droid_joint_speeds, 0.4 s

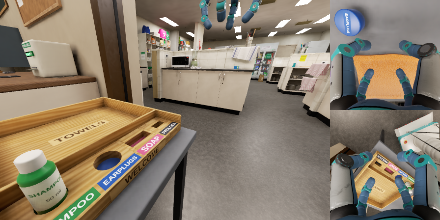R joints 89 85 -47 118 119 -109 -50, 350 -320 295, -1 0 -100, -36 93 0, 59, tips 0 -37 123, 36 0 123, 0 36 123, -36 0 123. L joints 64 97 -66 114 -82 78 15, 388 446 92, 0 0 -100, 95 -30 0, 66, tips 0 39 123, 39 0 123, 0 -40 123, -39 0 123. Torso joints 356. Base. Camera 157 -48 204, 80 -48 -37, -52 -86 0

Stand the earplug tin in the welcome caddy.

[0.00, 0.00, 0.00, 0.00, 0.00, 0.00, 0.00, 0.53, 0.000, 0.000, 0.000, 0.000, 0.000, 0.000, 0.000, 0.000, 0.000, 0.000, 0.000, 0.000, -0.02, 0.07, -0.27, -0.53, 0.10, -0.19, -0.66, 0.48, 0.000, 0.000, 0.000, 0.000, 0.000, 0.000, 0.000, 0.000, 0.000, 0.000, 0.000, 0.000, -0.001, 0.000, 0.000, 0.000]
